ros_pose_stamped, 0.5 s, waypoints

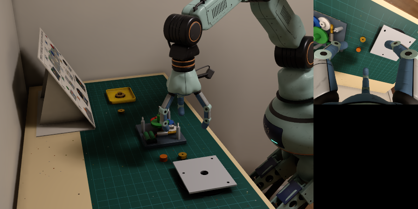R 479 314 126, -1 -1 -100, 16 99 -1, 98, tips 0 -55 146, 50 29 147, -50 29 147. Base. Camera 779 1306 621, -20 -90 -40, -97 23 -3
pose: {position: {x: 0.4791, y: 0.3140, z: 0.1264}, orientation: {x: -0.081, y: -0.997, z: 0.006, w: 0.004}}
gripper: {position: 0.0984}
thumb: {thumb_x: 0.0000, thumb_y: -0.0555, thumb_z: 0.1462}
index: {index_x: 0.0502, index_y: 0.0289, index_z: 0.1468}
middle: {middle_x: -0.0504, middle_y: 0.0290, middle_z: 0.1471}
base: {forward: 0.0000, left: 0.0000, turn_left: 0.000}

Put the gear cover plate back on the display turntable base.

pose: {position: {x: 0.4630, y: 0.3986, z: 0.0680}, orientation: {x: -0.009, y: -1.000, z: 0.003, w: 0.005}}
gripper: {position: 0.1421}
thumb: {thumb_x: 0.0000, thumb_y: -0.0825, thumb_z: 0.1472}
index: {index_x: 0.0714, index_y: 0.0413, index_z: 0.1469}
middle: {middle_x: -0.0708, middle_y: 0.0414, middle_z: 0.1463}
base: {forward: -0.0001, left: 0.0000, turn_left: 0.000}
